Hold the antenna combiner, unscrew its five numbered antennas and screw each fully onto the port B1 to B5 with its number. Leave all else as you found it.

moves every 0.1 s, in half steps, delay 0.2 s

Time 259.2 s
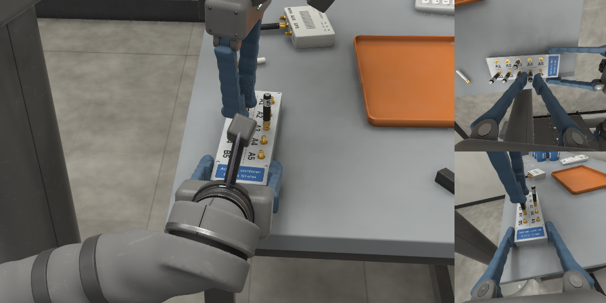C539 R501645420513542590599500485069e411639364 L500632434500600500484500401013e534532502

L500500500500358500500
L500500500500358500500
L500500500500358500500
L500500500501358498500
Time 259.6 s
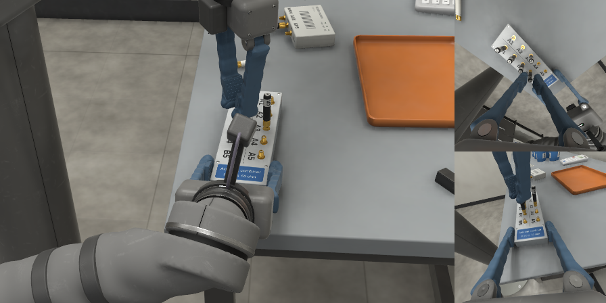C539 R501645420513542590599500485069e411639364 L500632434500600500564500423013e535535504

L500502500500358500500
L501502498500358500500
L500500500500358500500
L500500500500358500500
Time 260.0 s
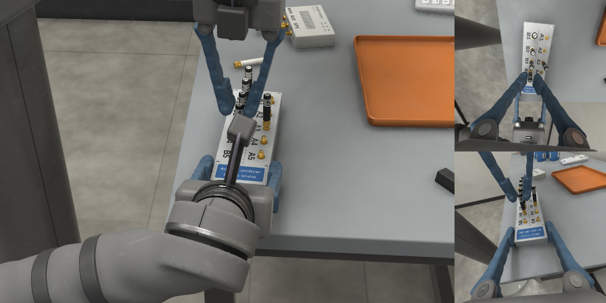C539 R501645420513542590599500485069e411639364 L500632434500600500600500498013e537541505

L500500500500358500500
L500500500500358500500
L500500500501358498500
L498500499502358501500e504530501
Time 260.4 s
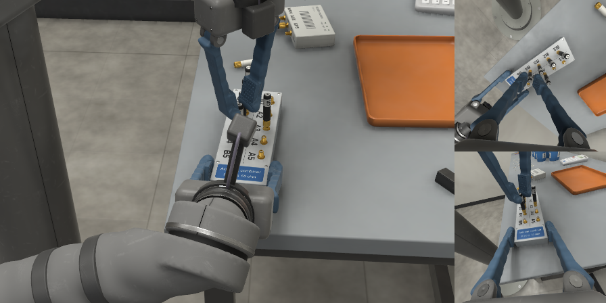C539 R501645420513542590599500485069e411639364 L500632434500600500567501574013e538547506

L500500500500358500500
L500500500500356500500
L500500500500356500500
L500502500502366501500
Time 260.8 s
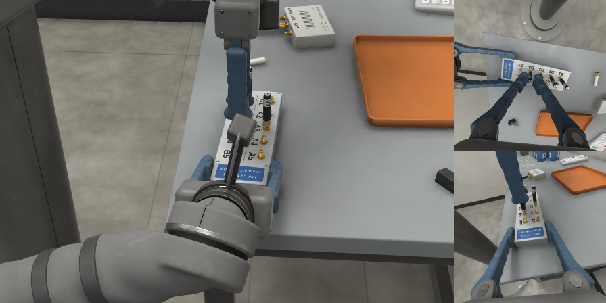C539 R501645420513542590599500485069e411639364 L500632434500600500477500597013e539552507

L500502500502406501500
L500500500500452500500
hold
hold
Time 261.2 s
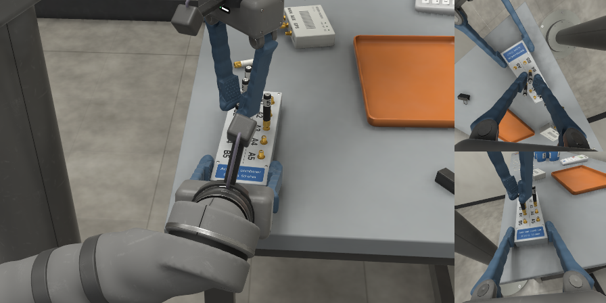C539 R501645420513542590599500485069e411639364 L500632434500600500424500565013e539558508

hold
L500500500500500500487
hold
hold
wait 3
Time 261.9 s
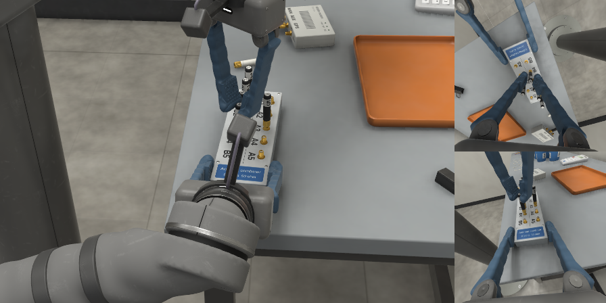C539 R501645420513542590599500485069e411639364 L500632434500600500423500564010e539558508

L500500500500508500500
L500500500500548500500
L500500500500594500500
L500500500501626498500
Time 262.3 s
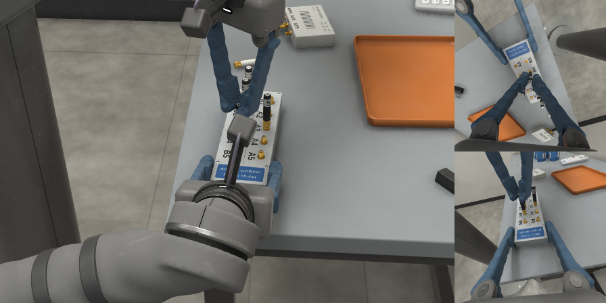C539 R501645420513542590599500485069e411639364 L500632434500600499429500570008e539557508

L500500500501638498500
L500500500501642498500
L500500500500642500500
L500500500500642500500
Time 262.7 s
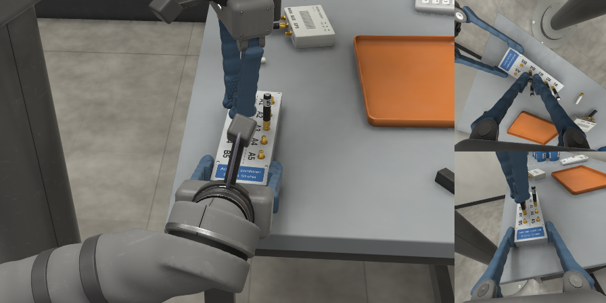C539 R501645420513542590599500485069e411639364 L500632434500600500489500599008e539551506

L500500500500642500500
L500500500500642500500
L500500500500642500500
L500500500500642500500
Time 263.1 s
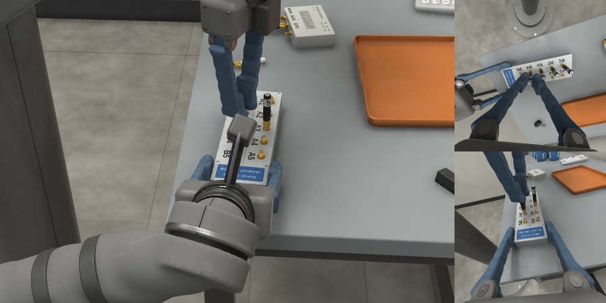C539 R501645420513542590599500485069e411639364 L500632434500600500568500573008e538545505

L500500500500642500500
L500500500499642502500e490464493
L500500500499642502500
L500500500500642500500
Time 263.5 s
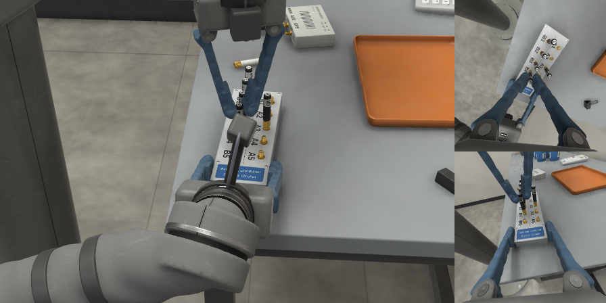C539 R501645420513542590599500485069e411639364 L500632434500600500600500497008e536539504

L500500500498642499500
L500500500498642499500
L500500500500642500500
L500500500500642500500
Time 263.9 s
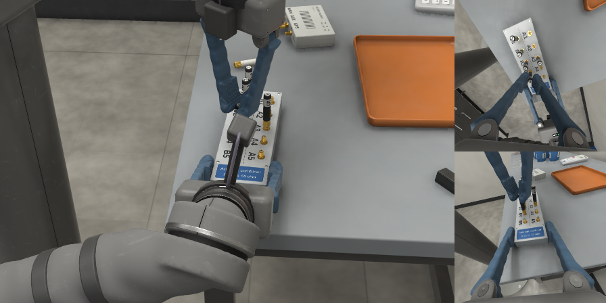C539 R501645420513542590599500485069e411639364 L500632434500600500563500422008e535534503

L500500500500642500500
L500500500500642500500
L500500500500642500500
L500500500500642500500
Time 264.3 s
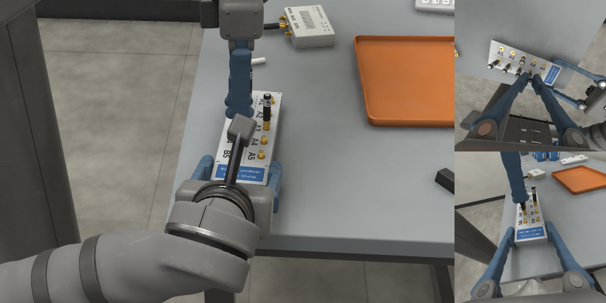C539 R501645420513542590599500485069e411639364 L500632434500600500482500402008e533530502

L500500500500634500500
L500500500498596499500
hold
L500500500500516500500
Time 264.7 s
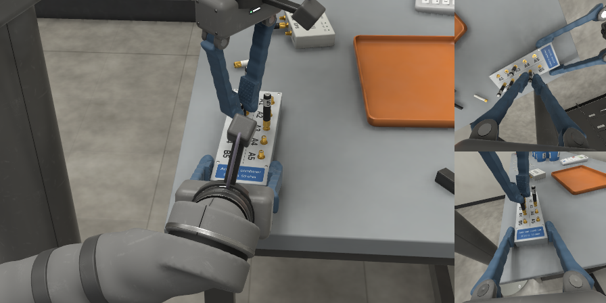C539 R501645420513542590599500485069e411639364 L500632434500600500416500446008e532528501

hold
hold
hold
L500500500500500500510
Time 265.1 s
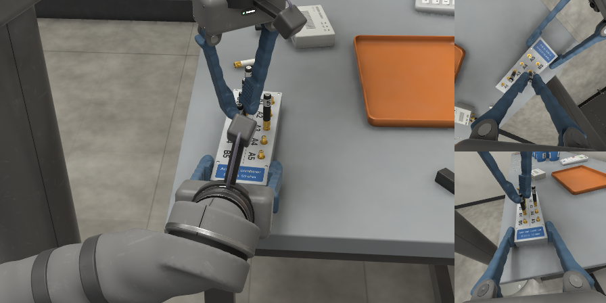C539 R501645420513542590599500485069e411639364 L500632434500600500409500458008e532528501

L500500500500500500505
hold
hold
L500500500500492500500
L500500500500452500500
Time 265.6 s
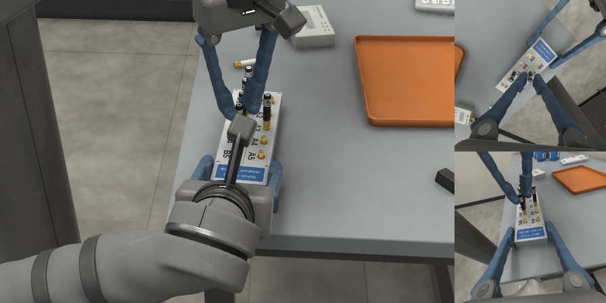C539 R501645420513542590599500485069e411639364 L500632434500600500409500458014e532528501

L500500500500406500500
L500500500500374500500
L500500500500362500500
L500500500500358500500e506514505
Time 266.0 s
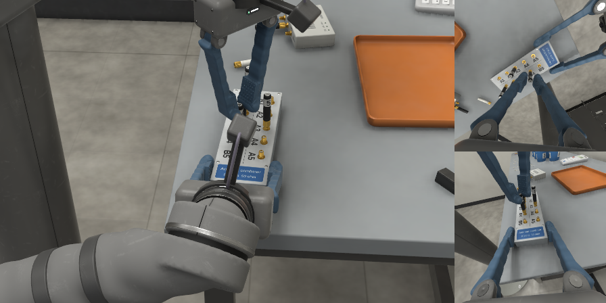C539 R501645420513542590599500485069e411639364 L500632434500600500436500423014e533529501

L500500500500358500500
L500500500500358500500
L500500500500358500500
L500500500500358500500
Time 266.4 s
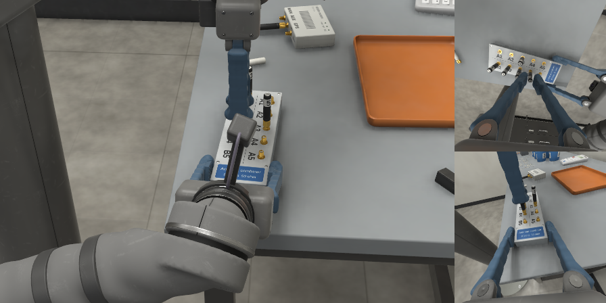C539 R501645420513542590599500485069e411639364 L500632434500600500516500401014e534532502

L500500500500358500500
L500500500500358500500
L500500500501358498500
L500500500500358500500
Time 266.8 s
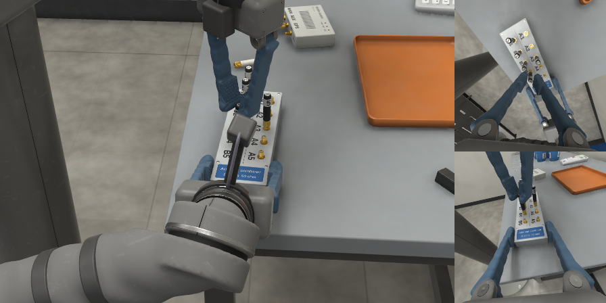C539 R501645420513542590599500485069e411639364 L500632434500600500590500457014e535536504

L500500500500358500500
L500500500500358500500
L500502500501358498500
L498502499501356498500e506526502
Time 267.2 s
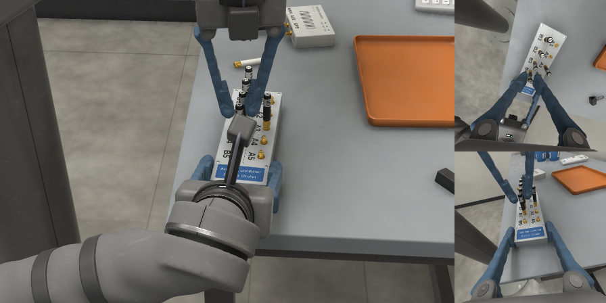C539 R501645420513542590599500485069e411639364 L500632434500600500592500540014e537542505

L500500500501356498500
L500500500500358500500
L500500500500358500500
L500500500500358500500
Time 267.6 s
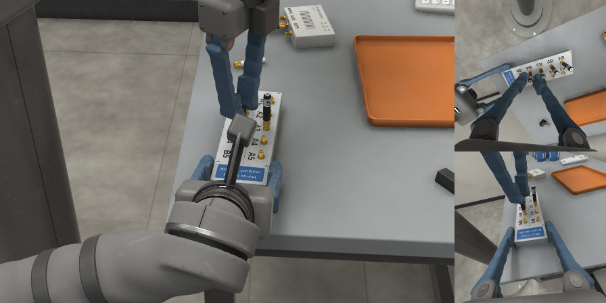C539 R501645420513542590599500485069e411639364 L500632434500600500539500592014e538547506

L500500500500358500500
L500500500500358500500
L500502500500366500500
L500500500500406500500
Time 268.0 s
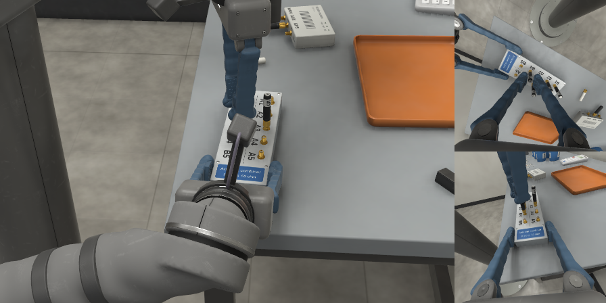C539 R501645420513542590599500485069e411639364 L500632434500600500456500590014e539554507

L500500500500452500500
hold
hold
hold
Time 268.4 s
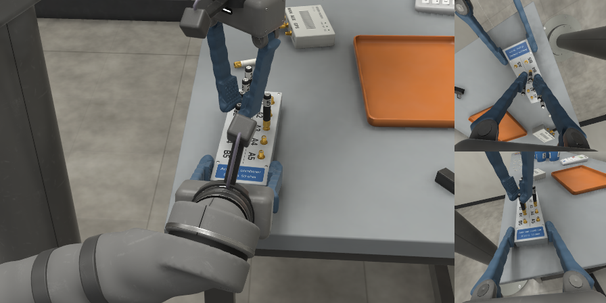C539 R501645420513542590599500485069e411639364 L500632434500600500424500565014e539558508

L500500500500500500487
hold
hold
hold
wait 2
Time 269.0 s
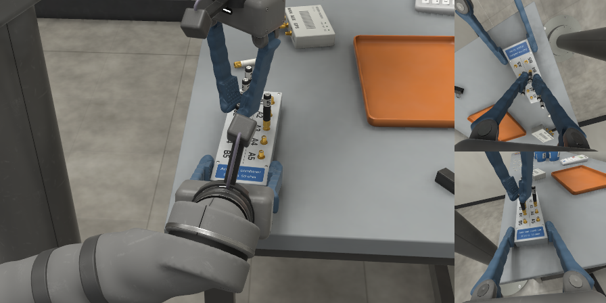C539 R501645420513542590599500485069e411639364 L500632434500600500424500564009e539558508

L500500500500508500500
L500500500500548500500
L500500500500592500500
L500500500501626498500
L500500500501638498500
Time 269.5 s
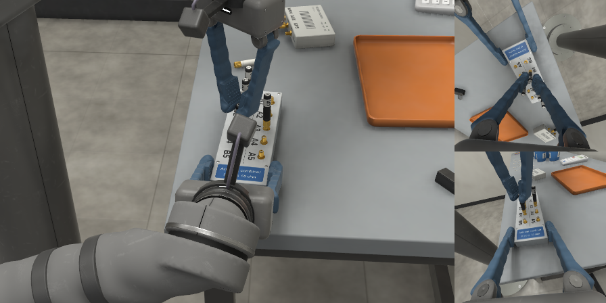C539 R501645420513542590599500485069e411639364 L500632434500600499441500581008e539556508

L500500500501642498500e493452490
L500500500500642500500e493454492
L500500500500642500500
L500500500500642500500
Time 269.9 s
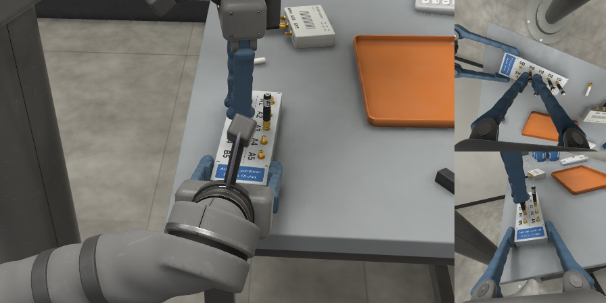C539 R501645420513542590599500485069e411639364 L500632434500600500521500598008e538548506

L500500500500642500500
L500500500500642500500
L500500500500642500500
L500500500500642500500
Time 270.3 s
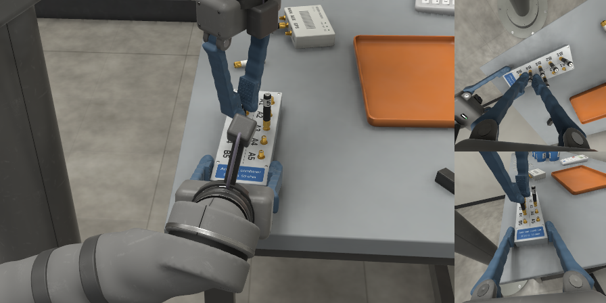C539 R501645420513542590599500485069e411639364 L500632434500600500582500557008e537542505

L500500500500642500500
L500500500500642500500
L500500500500642500500
L500500500499642502500
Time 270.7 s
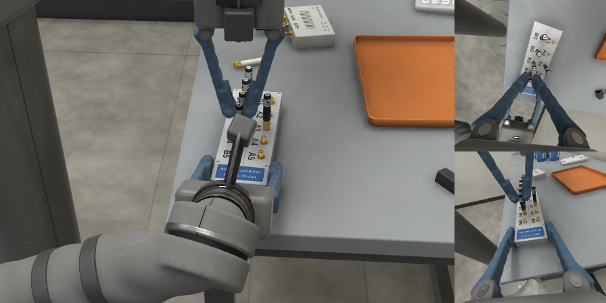C539 R501645420513542590599500485069e411639364 L500632434500600500597500476008e536537503

L500500500499642502500
L500500500500642500500
L500500500500642500500
L500500500500642500500
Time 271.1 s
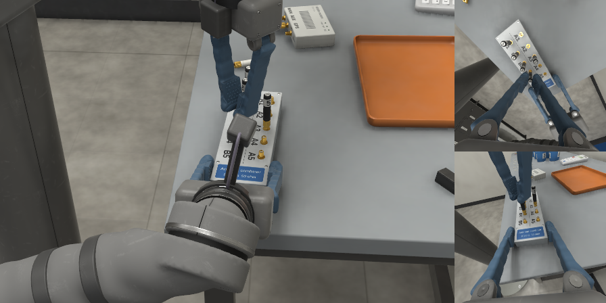C539 R501645420513542590599500485069e411639364 L500632434500600500545500411008e534533503

L500500500500644500500
L500500500500644500500
L500500500500642500500
L500500500500634500500e490478493
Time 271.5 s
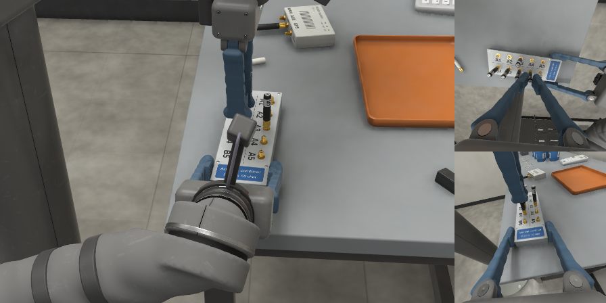C539 R501645420513542590599500485069e411639364 L500632434500600500462500408008e533530501

L500500500500594500500e492482494
L500500500500550500500
hold
hold
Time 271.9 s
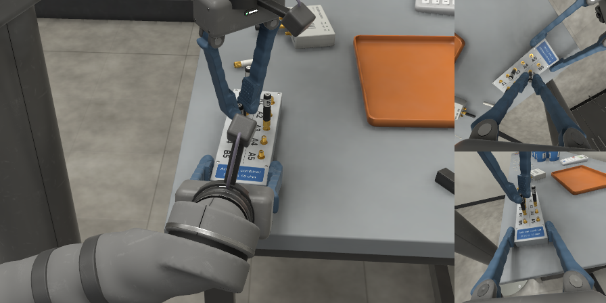C539 R501645420513542590599500485069e411639364 L500632434500600500411500455008e532527500

hold
L500500500500500500510
L500500500500500500505
hold
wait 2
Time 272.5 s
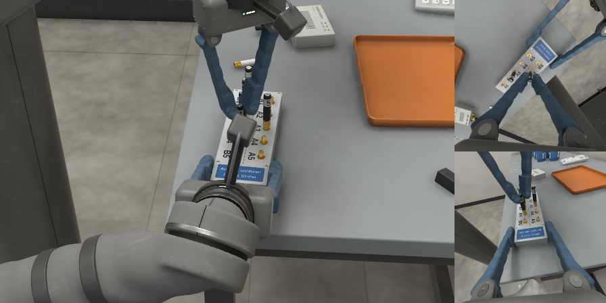C539 R501645420513542590599500485069e411639364 L500632434500600500409500458008e532527500

hold
L500500500500492500500
L500500500500452500500
L500500500500406500500
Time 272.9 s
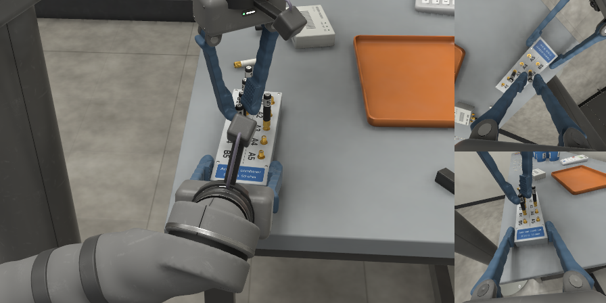C539 R501645420513542590599500485069e411639364 L500632434500600500410500457014e532527500

L500500500500374500500
L500500500500362500500
L500500500500358500500
L500500500500358500500
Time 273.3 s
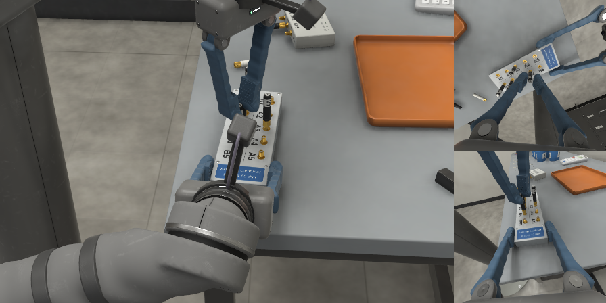C539 R501645420513542590599500485069e411639364 L500632434500600500453500412014e533529501

L500500500501358498500
L500500500501358498500
L500500500500356500500
L500500500500356500500
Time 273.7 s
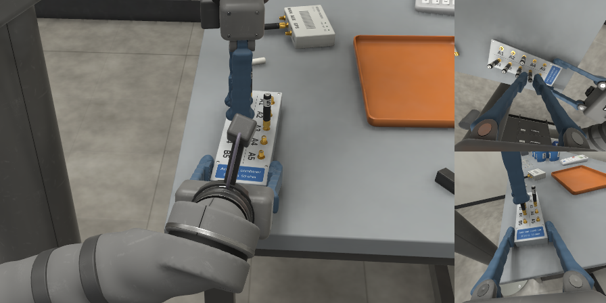C539 R501645420513542590599500485069e411639364 L500632434500600500526500403013e534533502

L500500500500358500500
L500500500501358498500
L500502500500358500500
L500502500498358499500e506522505
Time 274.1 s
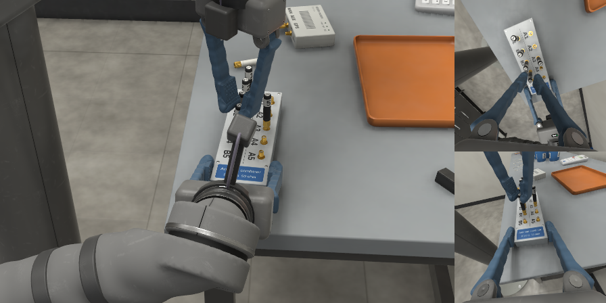C539 R501645420513542590599500485069e411639364 L500632434500600500590501457014e536538504

L500500500500358500500
L500500500501358498500
L500500500500358500500
L500500500500358500500
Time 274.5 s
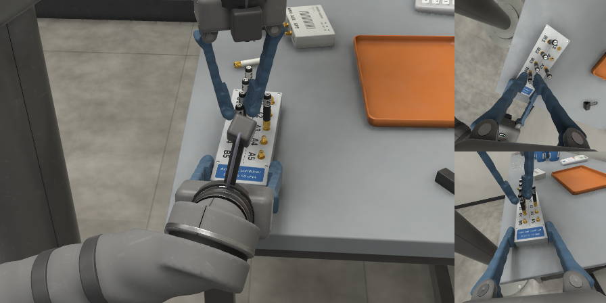C539 R501645420513542590599500485069e411639364 L500632434500600500587500550014e537542505

L500500500500358500500
L500500500501358498500
L498500499501358498500
L500500500500358500500
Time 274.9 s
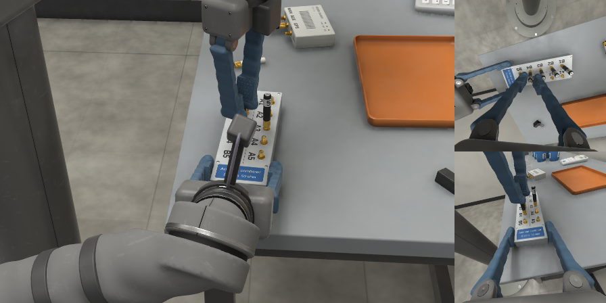C539 R501645420513542590599500485069e411639364 L500632434500600500530500596014e538548506

L500500500500358500500
L500500500500366500500
L500500500500406500500
L500502500500450500500
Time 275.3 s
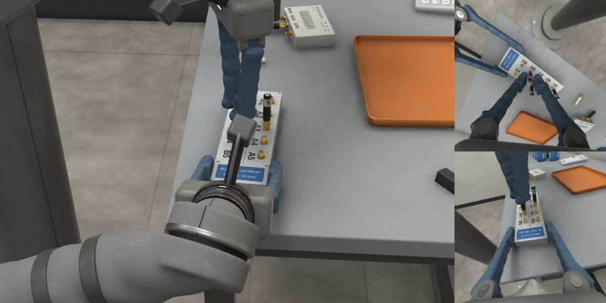C539 R501645420513542590599500485069e411639364 L500632434500600500439500579014e539556507

hold
hold
hold
L500500500500502500487
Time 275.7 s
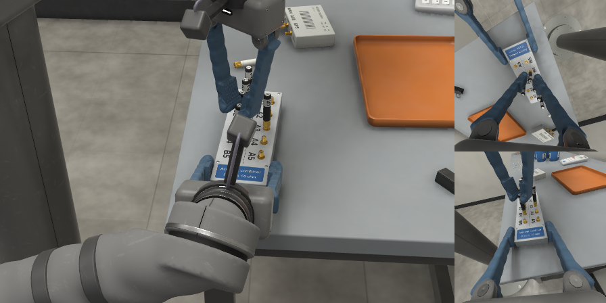C539 R501645420513542590599500485069e411639364 L500632434500600500423500564014e539558507

hold
hold
hold
hold
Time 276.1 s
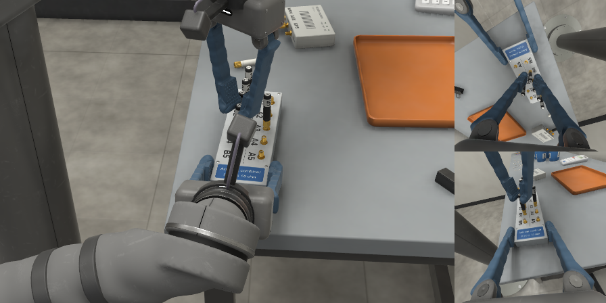C539 R501645420513542590599500485069e411639364 L500632434500600500424500565010e539558507

hold
L500498500500508500500
L500498500500546500500
L500498500500592500500
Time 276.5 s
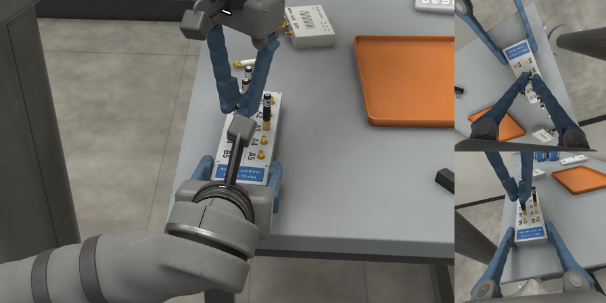C539 R501645420513542590599500485069e411639364 L500632434500600500424500565008e539558507

L500500500500626500500e496454492
L500500500500638500500
L500500500500642500500
L500498500500642500500
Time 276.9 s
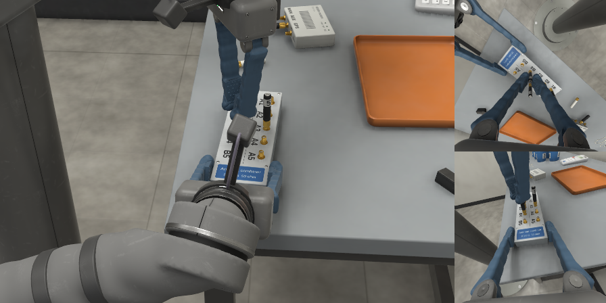C539 R501645420513542590599500485069e411639364 L500632434500600500478500598008e539551507

L500500500498642499500
L500500500498642499500
L500500500498642499500
L500498500500642500500
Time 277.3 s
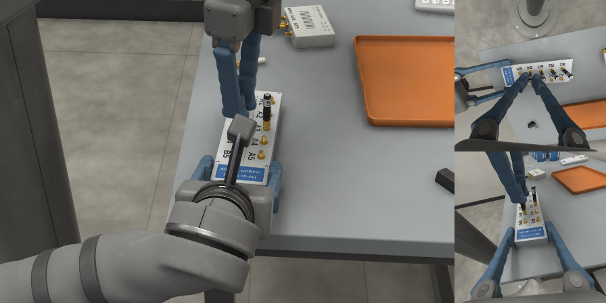C539 R501645420513542590599500485069e411639364 L500632434500600500560500580008e538545506

L500500500500642500500
L500500500500642500500
L500500500500642500500
L500500500500642500500
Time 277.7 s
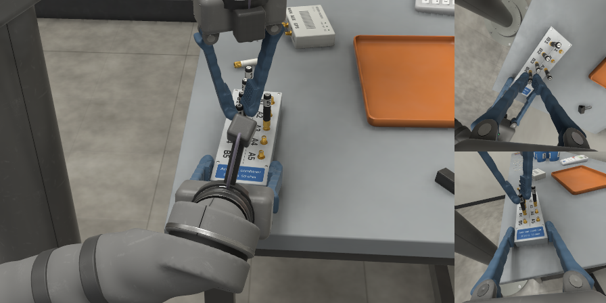C539 R501645420513542590599500485069e411639364 L500632434500600500600500497008e536540504

L500500500500642500500
L500500500500644500500
L500500500500642500500
L500500500500642500500
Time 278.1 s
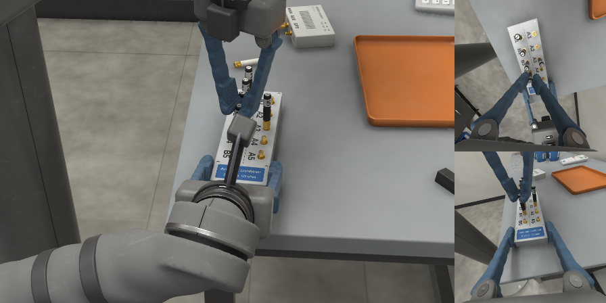C539 R501645420513542590599500485069e411639364 L500632434500600500571500429008e535535503

L500500500500642500500
L500500500500642500500
L500500500500642500500
L500500500500642500500
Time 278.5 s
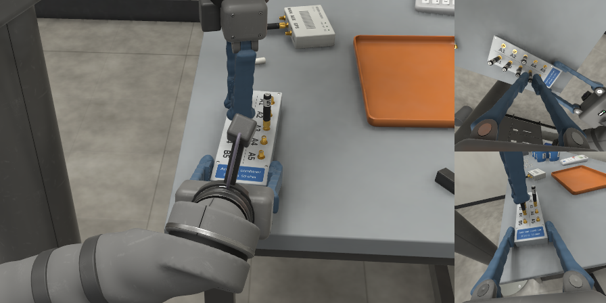C539 R501645420513542590599500485069e411639364 L500632434500600500493500400008e533531502

L500500500500642500500
L500500500500636500500
L500500500500596500500
hold
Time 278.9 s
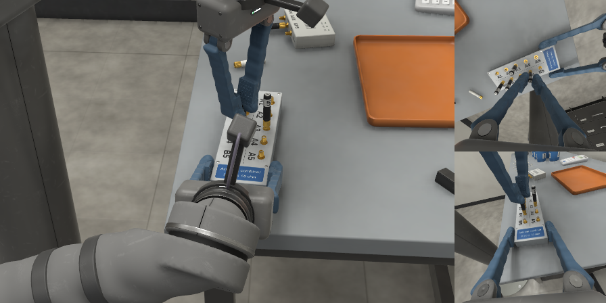C539 R501645420513542590599500485069e411639364 L500632434500600500420500439008e532528501

hold
hold
hold
L500500500500500500510
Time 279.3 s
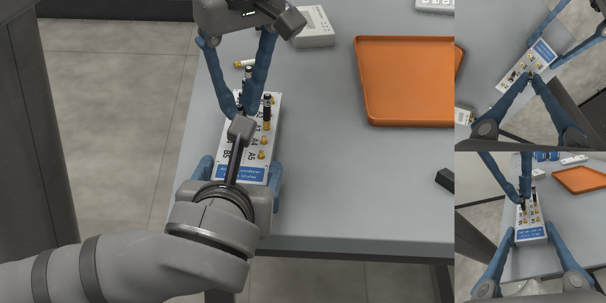C539 R501645420513542590599500485069e411639364 L500632434500600500409500458008e532528500

L500500500500500500505
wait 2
L500498500500492500500
L500498500500454500500e500498500
L500498500500408500500e502504501
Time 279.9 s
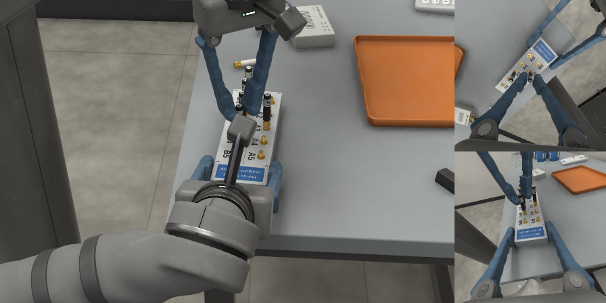C539 R501645420513542590599500485069e411639364 L500632434500600500410500457014e532528500

L500500500500374500500e505510504
L500500500500360500500
L500500500500358500500
L500500500500358500500
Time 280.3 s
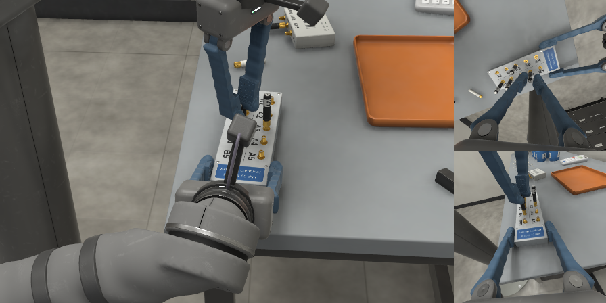C539 R501645420513542590599500485069e411639364 L500632434500600500453500412014e532529501

L500500500500358500500
L500500500500358500500
L499500502500358500500
L500500500500358500500
